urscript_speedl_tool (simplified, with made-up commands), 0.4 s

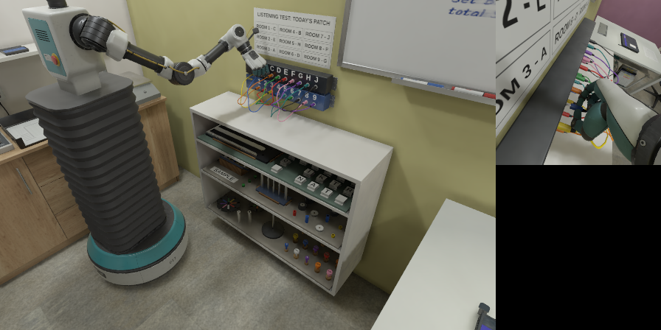R 50 514 1433, 15 96 26, 68 9 -72, 1, tips 18 35 106, 20 56 108, 6 45 62, -10 44 55, -22 42 50. Base. Camera 1549, -2 58 81, 100 3 0

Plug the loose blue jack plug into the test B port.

speedl(in_tool([0.004, -0.002, 0.002, 0.00, 0.00, 0.00]), a=5)
rq_move(254)
set_thumb([0.000, 0.000, 0.000])
set_index([0.000, 0.000, 0.000])
set_middle([0.000, 0.000, 0.000])
set_ring([0.000, 0.000, 0.000])
set_little([0.000, 0.000, 0.000])
set_base([0.000, 0.000, 0.000])
